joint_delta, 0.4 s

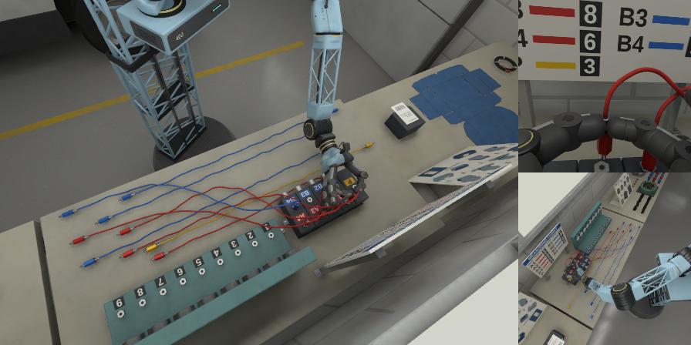R joints -29 82 -35 91 -122 54 -79, 938 -126 141, 81 -58 -4, -58 -81 0, 0, tips 0 -11 160, 30 94 176, 0 12 160, -30 93 176. Torso joints 726. Base. Camera 796 -588 907, -19 40 -89, 84 54 6

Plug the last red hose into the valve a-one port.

R507505511493498498501500t500513491i500500501m500483490r500500500 T501 B500500500
